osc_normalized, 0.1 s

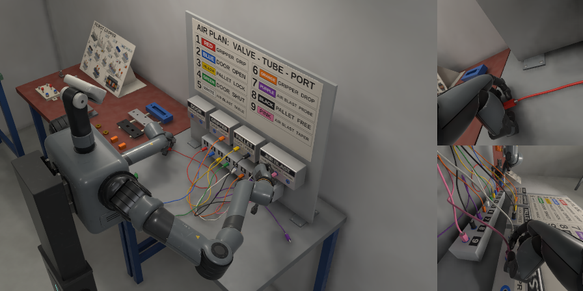R 657 -211 216, 85 7 -53, 5 98 19, 0, tips 18 36 105, 25 55 107, 6 44 72, -13 40 64. L 556 387 -1, 1 0 -100, -76 -65 -1, 13, tips 17 -26 107, 26 -67 109, 6 -44 75, -13 -40 67. Base. Camera -332 -1165 1485, 47 61 -63, 79 -61 0

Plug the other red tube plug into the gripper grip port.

[0.007, 0.003, -0.001, 0.000, 0.000, 0.000, 0.99, 0.000, 0.000, 0.000, 0.000, 0.000, 0.000, 0.000, 0.000, -0.010, 0.000, 0.000, -0.012, 0.000, 0.003, 0.002, 0.000, 0.000, 0.000, 0.71, 0.000, 0.000, 0.000, 0.000, 0.000, 0.000, 0.000, 0.000, 0.000, 0.000, 0.000, 0.000, 0.000, 0.000, 0.000]
